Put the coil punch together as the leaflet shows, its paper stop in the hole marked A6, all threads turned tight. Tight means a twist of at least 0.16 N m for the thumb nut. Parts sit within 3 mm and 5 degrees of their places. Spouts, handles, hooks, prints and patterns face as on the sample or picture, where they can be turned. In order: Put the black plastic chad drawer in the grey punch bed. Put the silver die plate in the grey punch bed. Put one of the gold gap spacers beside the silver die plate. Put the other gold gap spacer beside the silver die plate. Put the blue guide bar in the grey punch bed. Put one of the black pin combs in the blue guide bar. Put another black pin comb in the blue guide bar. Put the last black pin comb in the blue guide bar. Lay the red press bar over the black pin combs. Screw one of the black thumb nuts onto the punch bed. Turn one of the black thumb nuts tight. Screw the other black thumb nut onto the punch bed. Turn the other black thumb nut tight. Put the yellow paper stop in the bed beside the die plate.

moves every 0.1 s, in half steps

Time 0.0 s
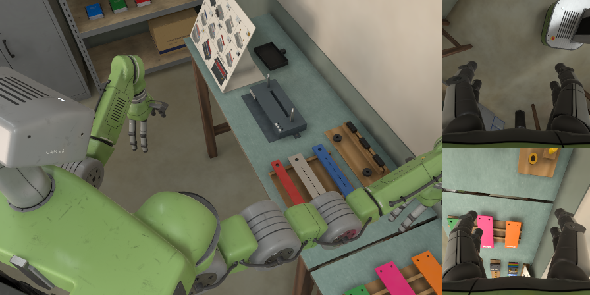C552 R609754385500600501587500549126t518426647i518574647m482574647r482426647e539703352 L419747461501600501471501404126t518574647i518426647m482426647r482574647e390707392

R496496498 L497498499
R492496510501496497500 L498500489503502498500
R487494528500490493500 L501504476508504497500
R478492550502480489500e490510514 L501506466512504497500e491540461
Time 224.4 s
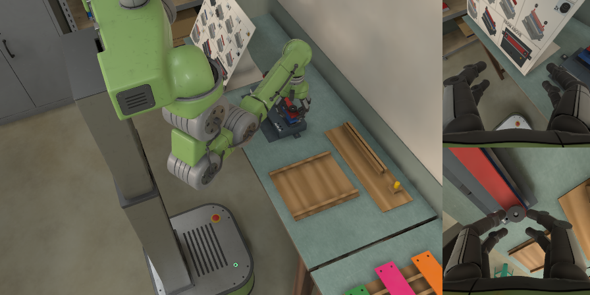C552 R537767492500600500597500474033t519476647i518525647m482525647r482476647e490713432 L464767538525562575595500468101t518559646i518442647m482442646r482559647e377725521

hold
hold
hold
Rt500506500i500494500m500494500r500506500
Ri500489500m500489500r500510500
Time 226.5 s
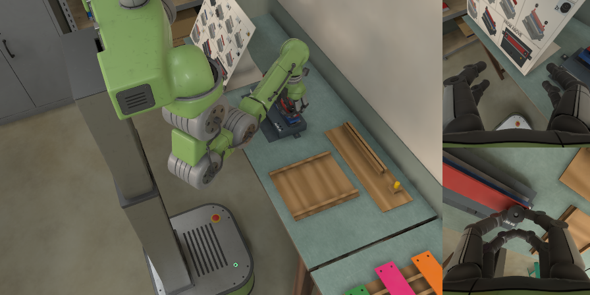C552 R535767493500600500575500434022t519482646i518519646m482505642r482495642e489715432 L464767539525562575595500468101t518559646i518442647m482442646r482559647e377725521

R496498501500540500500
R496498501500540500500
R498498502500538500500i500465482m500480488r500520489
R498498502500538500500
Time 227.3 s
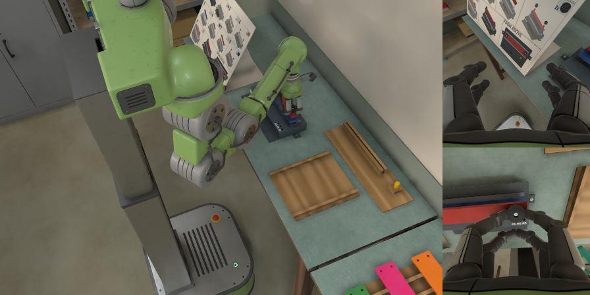C552 R534767495500600499528499404022t519481647i518519646m482505642r482495642e490718434 L464767539525562575595500468101t518559646i518442647m482442646r482559647e378725521

R500498502502538500500
R500498502502540500500
R499498504500540500500
R499498504500540500500
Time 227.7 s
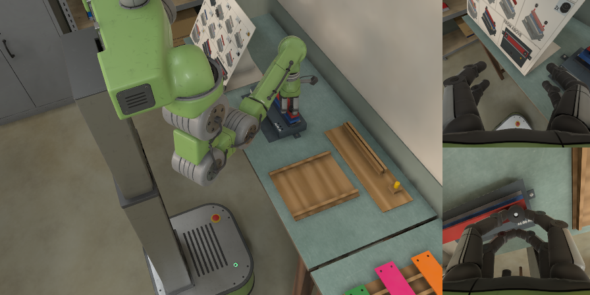C552 R534767496500600500503500400022t518482647i518519646m482505642r482495642e490720435 L464767539525562575595500468101t518559646i518442647m482442646r482559647e378725521

R502498502500540500500
R502498502500540500500
R502498502500540500500
R502498502500538500500
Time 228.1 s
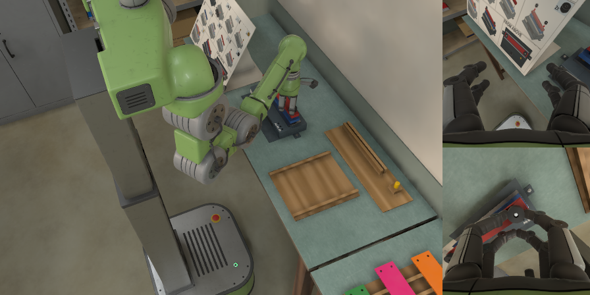C552 R534767498499600500475500403021t518482647i518519646m482505642r482495642e491721436 L464767539525562575595500468101t518559646i518442647m482442646r482559647e378725521

R502498502500540498500
R502498502500540498500
R502498502500540500500
R502498502500540500500
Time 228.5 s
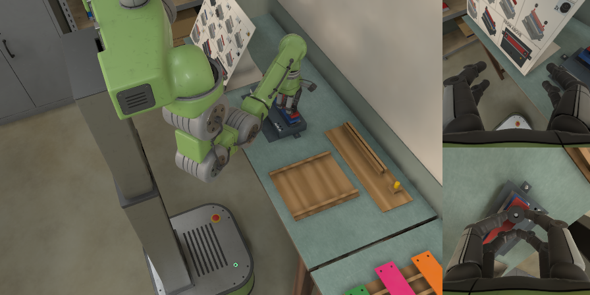C552 R534767499500600500447500415021t517482646i518519646m482505642r482495642e491722437 L464767539525562575595500468101t518559646i518442647m482442646r482559647e378725521

R502498502500540500500
R502498502500540500500
R504498501500542500500t502524489i499467484m500482490r500519490
R504498501500542500500
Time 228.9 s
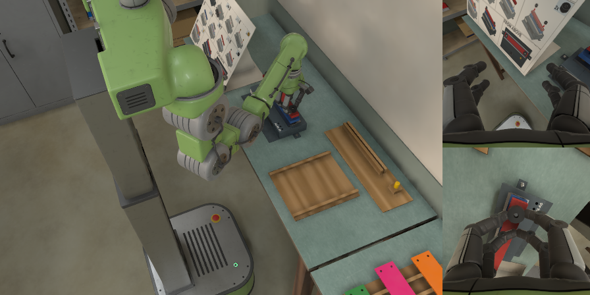C552 R535767500500600500426500433022t516481647i518519647m482505642r482495642e492723438 L464767539525562575595500468101t518559646i518442647m482442646r482559647e378725521

R504498501500542500500i499466484
R504498501500542500500i498466483
R506498499500542498500i498465483
R509498496500542498500i498468484r500518490
